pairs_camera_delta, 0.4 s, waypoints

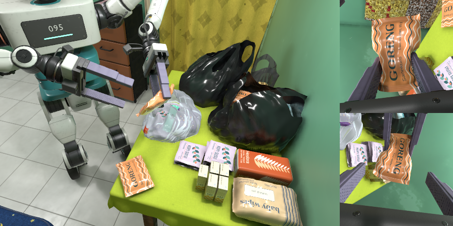R -133 -55 604, 91 32 24, 36 -39 -84, 120. L -22 -42 644, 20 92 -33, -36 39 85, 54. Camera 674, 2 -74 -67

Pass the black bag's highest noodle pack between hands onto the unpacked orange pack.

R: position x=+11 y=+7 z=+2 | L: position x=+0 y=+0 z=+0 grip=-1
